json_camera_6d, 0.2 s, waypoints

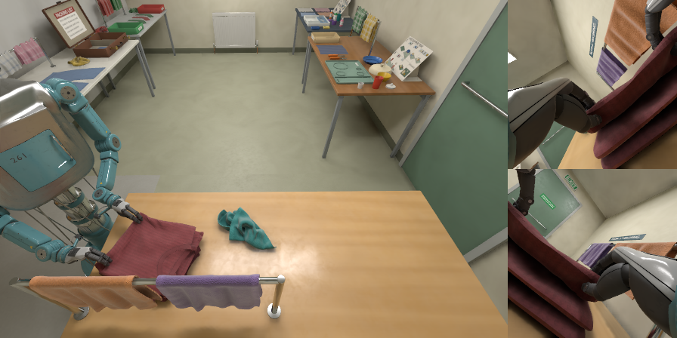R -586 372 922, 75 56 35, 63 -45 -64, 4, tips 18 39 123, 21 58 125, 5 57 124. L -528 237 1052, 69 69 22, -57 33 76, 4, tips 14 -39 123, 20 -57 125, 4 -58 125. Base. Camera 1793, -1 -70 -72
{"right": {"position": [-0.586, 0.372, 0.922], "rotation": [0.199, -0.701, 0.685, 0.627, -0.446, -0.638], "gripper": 0.004, "thumb": [0.018, 0.039, 0.123], "index": [0.021, 0.058, 0.125], "middle": [0.005, 0.057, 0.124]}, "left": {"position": [-0.528, 0.237, 1.052], "rotation": [-0.448, 0.646, -0.618, -0.566, 0.330, 0.755], "gripper": 0.004, "thumb": [0.014, -0.039, 0.123], "index": [0.020, -0.057, 0.125], "middle": [0.004, -0.058, 0.125]}, "base": [0.000, 0.000, 0.000]}

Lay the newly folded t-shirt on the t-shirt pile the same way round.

{"right": {"position": [-0.588, 0.374, 0.923], "rotation": [0.199, -0.701, 0.685, 0.628, -0.445, -0.638], "gripper": 0.000, "thumb": [0.017, 0.055, 0.117], "index": [0.020, 0.046, 0.120], "middle": [0.004, 0.053, 0.123]}, "left": {"position": [-0.530, 0.239, 1.054], "rotation": [-0.447, 0.646, -0.618, -0.567, 0.330, 0.755], "gripper": 0.000, "thumb": [0.017, -0.055, 0.117], "index": [0.020, -0.044, 0.120], "middle": [0.005, -0.052, 0.122]}, "base": [0.000, 0.000, 0.000]}
